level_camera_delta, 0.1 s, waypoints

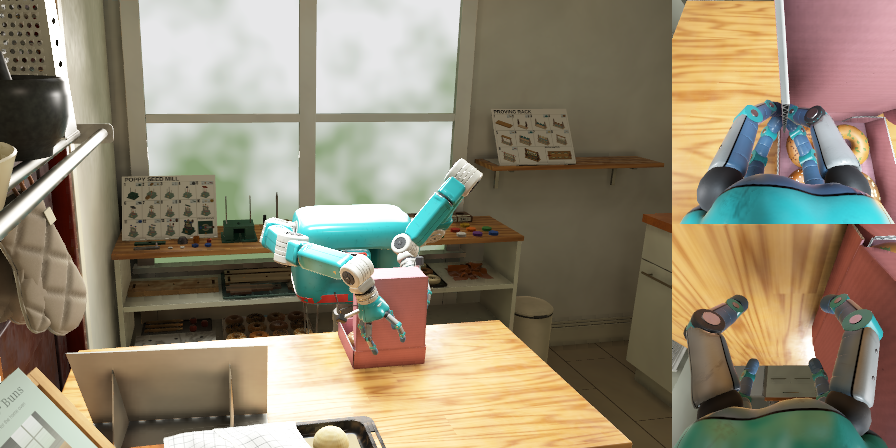R 145 759 1589, 38 92 8, 51 -27 82, 98, tips 0 -56 124, 56 0 123, 0 56 123, -56 0 123. L 260 726 1729, 16 61 -77, -60 -56 -57, 3, tips 0 7 123, 9 0 124, 0 -9 123, -8 0 124. Base. Camera 891, 0 27 96, 100 -2 0

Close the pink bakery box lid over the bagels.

R499500500500500500499t500501500i500500501m500501500r501500501 L500501500501500500498t500492495i488504494m501506497r511504494 B500500500
